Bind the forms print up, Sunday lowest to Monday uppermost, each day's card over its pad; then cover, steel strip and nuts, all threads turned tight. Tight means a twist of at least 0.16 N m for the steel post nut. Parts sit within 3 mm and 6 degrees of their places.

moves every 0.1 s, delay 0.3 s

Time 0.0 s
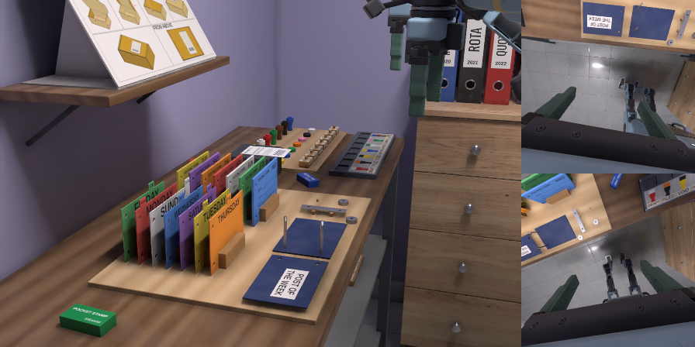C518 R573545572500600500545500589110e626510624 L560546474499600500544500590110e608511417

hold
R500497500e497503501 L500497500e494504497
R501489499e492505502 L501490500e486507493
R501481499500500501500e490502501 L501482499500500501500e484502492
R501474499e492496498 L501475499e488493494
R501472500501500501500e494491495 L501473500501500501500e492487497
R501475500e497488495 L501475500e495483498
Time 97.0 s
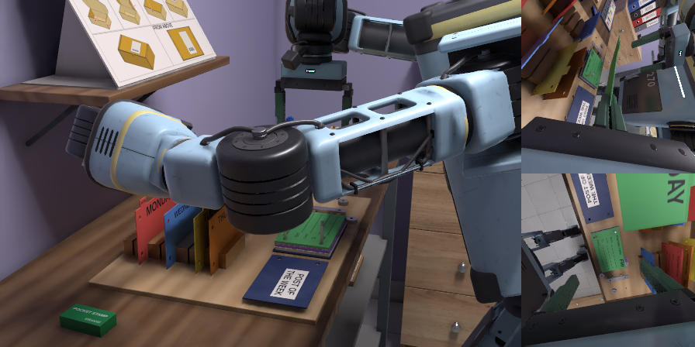C518 R522569525500600500405500533110e538529599 L484575488573539556556419482001e500552406

L531501538495500483500e500530522
L531501538495500483500e503537524
L531501537495500483500e507540526
L529500536495500483500e509538527
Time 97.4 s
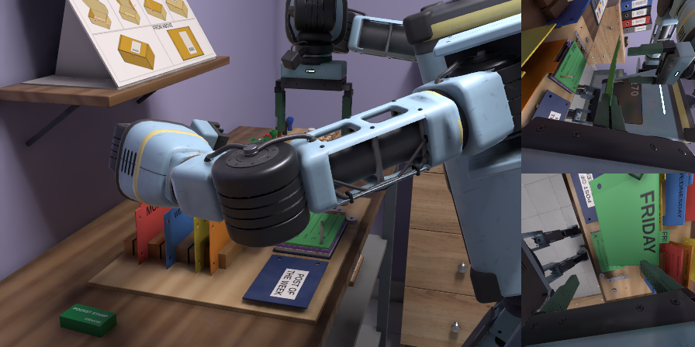C518 R522569525500600500405500533110e539528599 L498575503582522553532406489001e499562414

L526500532495500485500e510532525
L518501521497500490500e508523517
L508500511499499495500e506512509
L502501504e503506503
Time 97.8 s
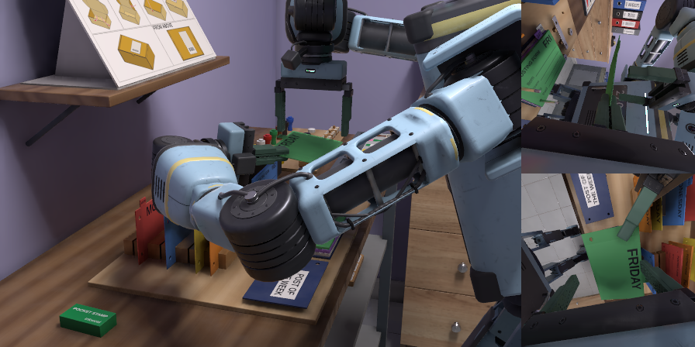C518 R522569525500600500405500533110e539528599 L512576520586505551507400498001e502578426

hold
hold
hold
hold
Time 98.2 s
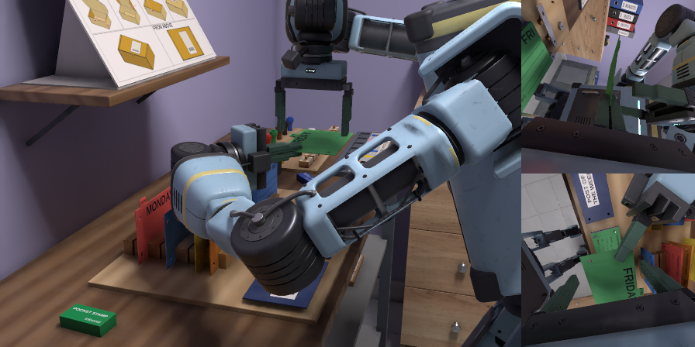C518 R522569525500600500405500533110e538529599 L515576524586500552500400500001e504582428

hold
R500505501500501500500
R499510503
R499514503
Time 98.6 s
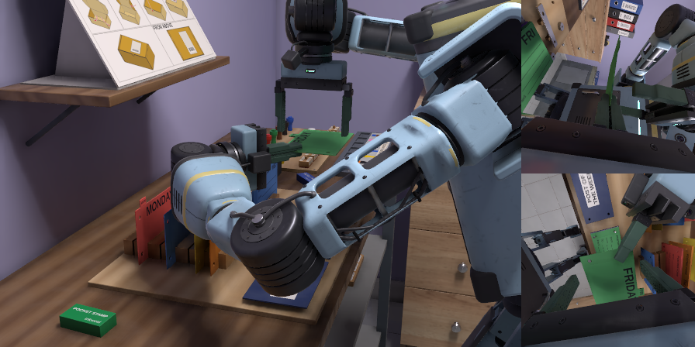C518 R522569525500600500405500533110e539528599 L515576524586500552500400500001e504581428

R500515502
R500515501
R500512501
R500507500
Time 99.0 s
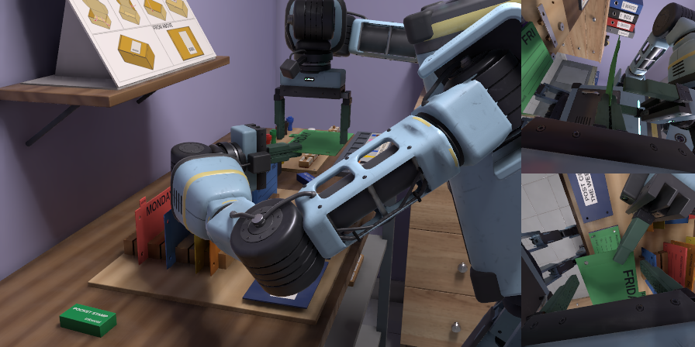C518 R522575526500600500406500533110e539532600 L515576524586500552500400500001e504581428

hold
R500500500
R500499500500501500485
hold
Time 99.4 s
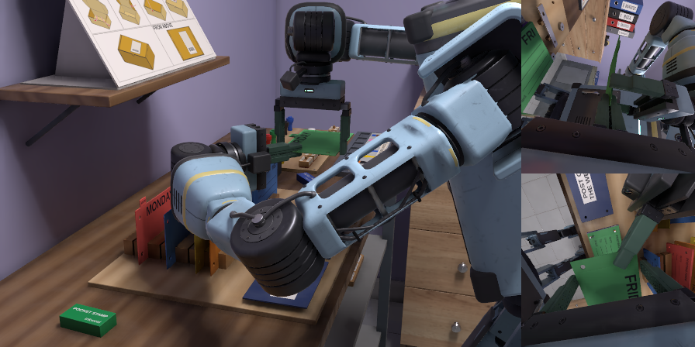C518 R522578526500600500406500533110e539534600 L515576524586500552500400500001e504581428

L501500500
hold
L501500500500500500521
hold
hold
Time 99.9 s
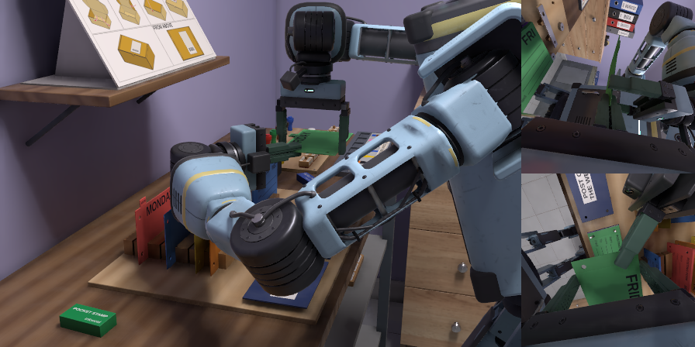C518 R522578526501600500406501534104e539534600 L515576524586500552500400500001e504581428

hold
L499500499
L491500494
R500502500 L483500488
R500507500 L480500480500501503500
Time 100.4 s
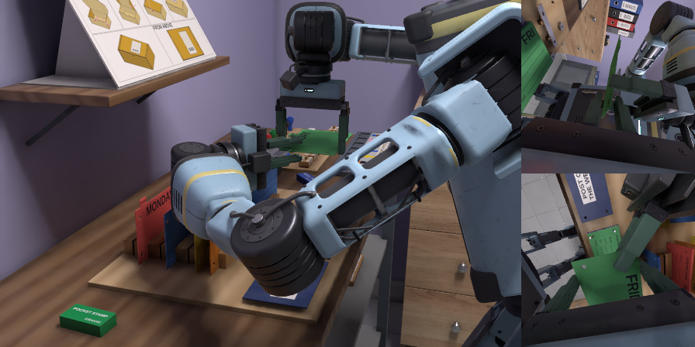C518 R522578526500600500406500534104e539534600 L515576524586500552500400500022e504581428

R500515500500499500500 L482500473499503506500
R501529500 L495500469498505511500
R501542500 L510500467498506515500
R502546500 L518500466498507516500e502483470
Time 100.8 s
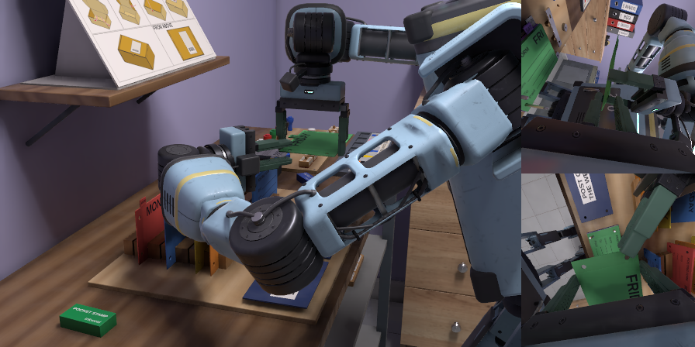C518 R522581526500600500406500534104e539536601 L507576516587504550505400500022e503578424

R501543500 L518499468498507516500
R500532500e502514501 L513499476499505512500
R500520500 L507500484499503508500
R500510501 L503500492
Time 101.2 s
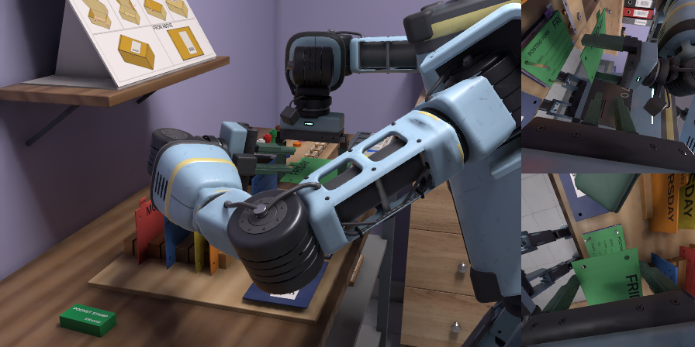C518 R523600526501600500406500533104e540547601 L513576501587526541528404502022e503572412

L501500498500501501500
R500500500
R500500500500499500500
hold
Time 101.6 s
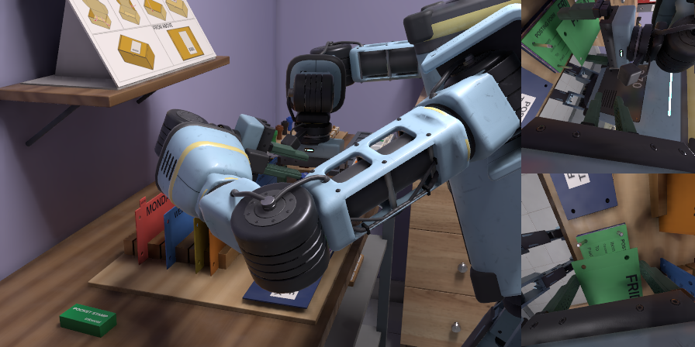C518 R523606526500600500406500533104e540549601 L515576497586533539535406502022e504570409

hold
hold
R498499493
R496500485
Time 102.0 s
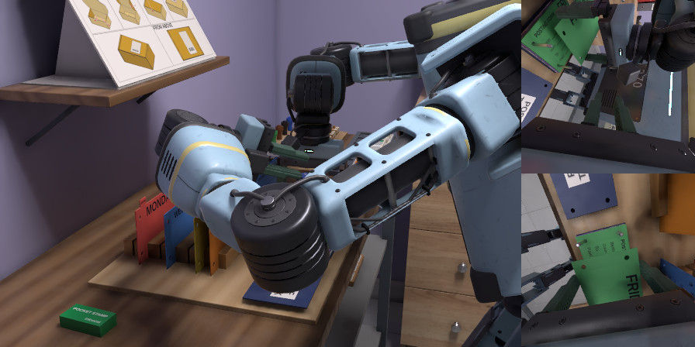C518 R523606526500600500405500533104e540549601 L515576497586533538535406501022e504570409

R495501481
R495502481
R497504487
R499506495
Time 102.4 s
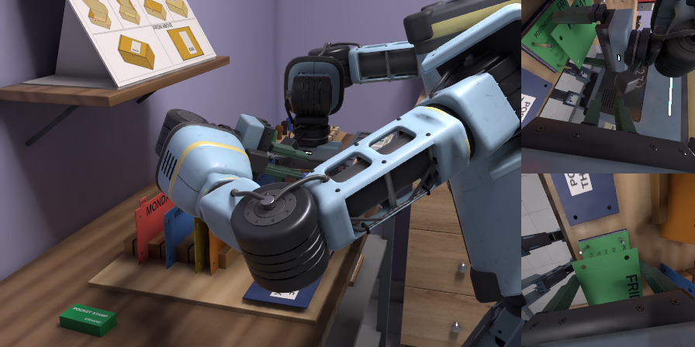C518 R521606521500600500405500533104e538549596 L515576497586533538535406501022e504570409

R500507500
R500507500
R500506500
hold
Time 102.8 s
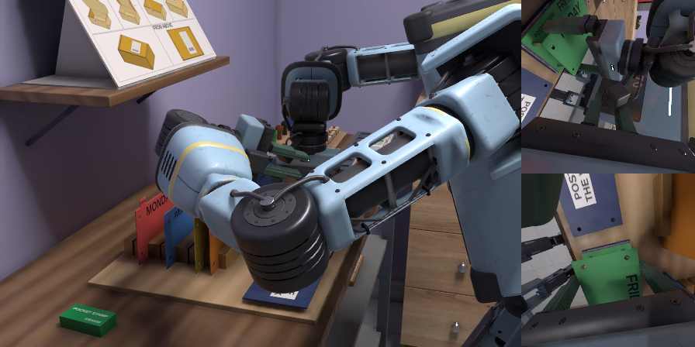C518 R520608518500600500405500532104e537551593 L515576497586533538535406501022e504570409

hold
R500501500
R500497501
hold
hold
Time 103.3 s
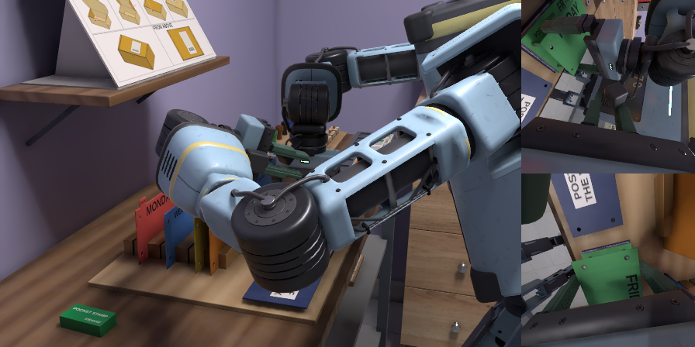C518 R520609518501600499405501533104e537551593 L515576497586533538535406501022e504570409

R500499501
hold
hold
hold
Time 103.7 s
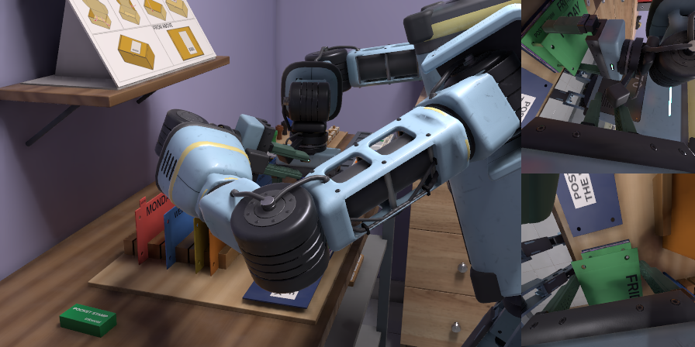C518 R520608518500600500405500533104e537551593 L515576497586533538535406501022e504570409

R500501500
R500502500
R500504500500499500500
R499506500
R499505500
R500502499
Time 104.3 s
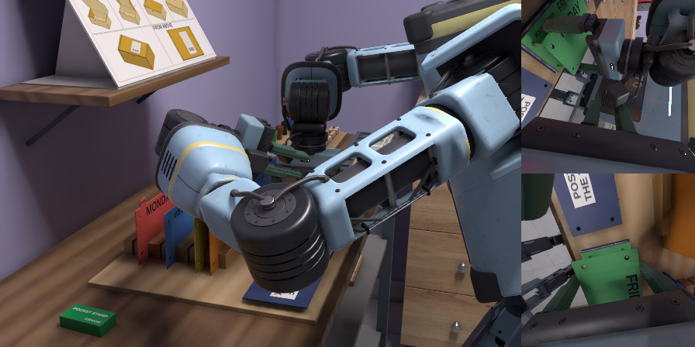C518 R520608518500600500405500532104e537551593 L515576497586533538535406501022e504570409

hold
R500500500
hold
hold
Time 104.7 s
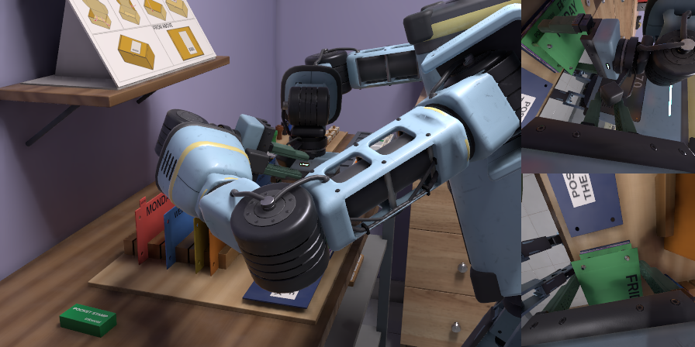C518 R520610518500600500405500532104e537552593 L515576497586533538535406501022e504570409

R500509500 L501500499500501502540
R500518500 L502500498499502505540
R500520500 L501499497499503508540
R500516500 L501499495499504511540
R500509500 L501500495498505512540
R501504500500500500510 L501500495498505512540
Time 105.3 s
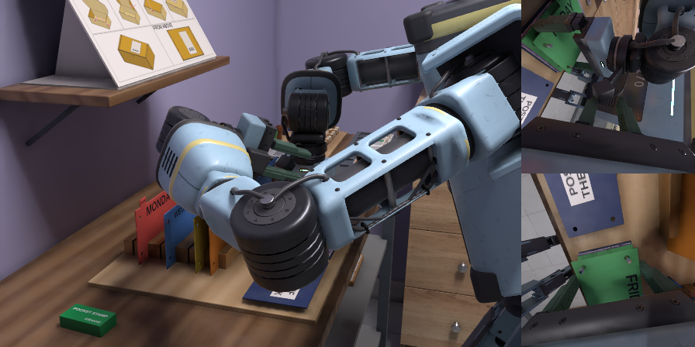C518 R520615518500600500405500532104e538555593 L516576496585537536540408501047e503568409

L501500495499505512527
L500499494499505512500
L500499494498505511500
R500498500 L500499495498505511500
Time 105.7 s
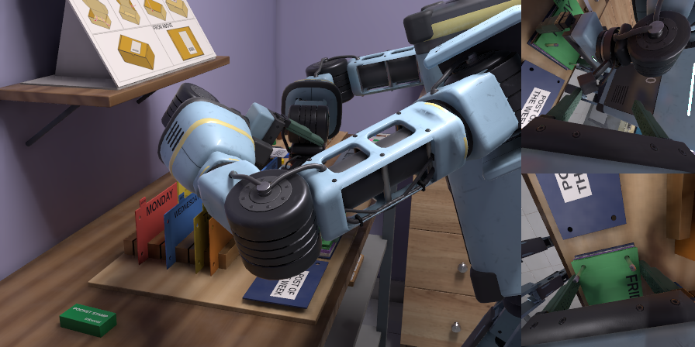C518 R520618518500600500405500532110e538557592 L516575494580553529556417499104e501564409

R500490500 L501499495499505512500
R499480501500500500460 L501499495499505512500
R500470505498500501460e500481509 L500499495498505512500
R499465511496500502460 L500499496498505511500
